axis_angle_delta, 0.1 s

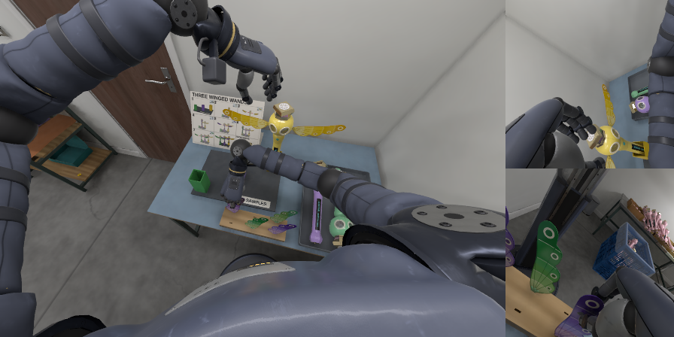R 378 -29 175, -2 8 -100, -87 49 6, 0, tips 15 39 124, 24 49 125, 6 49 125, -10 40 59, -21 40 54. L 460 -134 567, 24 -10 -96, 1 99 -10, 33, tips 15 -23 124, 21 -71 125, 4 -70 125, -12 -71 122, -27 -73 109. Base. Head -16 57. Camera 117 -19 811, 52 -15 -84, -28 -96 0

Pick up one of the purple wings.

right position: 0.1 -0.1 1.3; rotation: -0.62 -0.73 -0.29 0.1; gripper: 0.1; thumb: 0.5 3.4 -1.9; index: -0.6 -1.8 -0.9; middle: -0.2 -1.7 -1.0; ring: 0.0 0.1 -0.2; little: 0.0 0.0 -0.1
left position: 0.0 0.0 0.0; gripper: 3.3; thumb: 0.0 0.0 0.0; middle: 0.0 0.0 0.0; little: 0.0 0.0 0.0
base: 0.0 0.0 0.0
